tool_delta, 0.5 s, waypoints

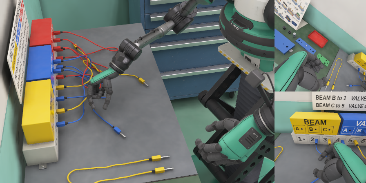R -161 856 1000, -5 82 -56, -99 2 10, 13, tips 15 27 125, 15 67 125, 6 43 74, -10 40 66, -22 39 60. L 134 621 608, -48 56 67, 55 -40 73, 25, tips 15 -26 124, 21 -67 126, 4 -67 125, -12 -68 122, -27 -69 109. Base. Camera 939, -2 62 78, 100 3 0

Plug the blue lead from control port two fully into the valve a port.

R501457522541499442501t500499499i500501500m500500500r500500500l500500500 L501500500500500500501t500500500m500500500r500500500l500500500 B500500500
